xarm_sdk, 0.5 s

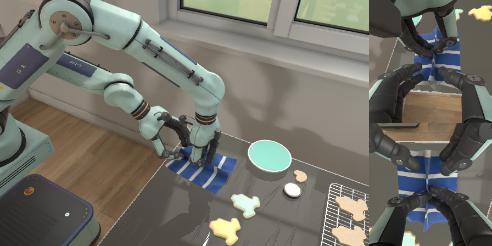R 377 -728 782, 1 0 -100, 100 -7 1, 0, tips 0 -11 176, 15 4 178, -15 5 178. L 373 -652 799, 21 -64 -74, -98 -10 -19, 36, tips 0 30 176, 15 -29 178, -15 -28 178. Camera -182 -967 1475, 66 36 -66, 49 -87 0
right.set_servo_cartesian([376.6, -728.1, 782.4, 179.5, 0.1, 86.1])
right.set_gripper_position(0)
right.move_thumb(0.0, -10.6, 175.9)
right.move_index(15.2, 4.3, 177.9)
right.move_middle(-15.2, 4.7, 178.0)
left.set_servo_cartesian([372.8, -652.0, 799.0, -166.0, -40.2, -93.3])
left.set_gripper_position(200)
left.move_thumb(0.0, 29.8, 176.4)
left.move_index(15.2, -28.8, 178.3)
left.move_middle(-15.2, -28.4, 178.5)

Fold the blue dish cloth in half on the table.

right.set_servo_cartesian([376.4, -727.8, 779.3, 179.5, 0.0, 86.1])
right.move_thumb(0.0, 9.9, 165.7)
right.move_index(15.2, -12.6, 169.4)
right.move_middle(-15.2, -12.6, 169.5)
left.set_servo_cartesian([372.4, -652.0, 791.4, -166.0, -40.2, -93.2])
left.set_gripper_position(199)
left.move_thumb(0.0, 29.3, 177.0)
left.move_index(15.2, -28.9, 178.2)
left.move_middle(-15.2, -28.6, 178.6)
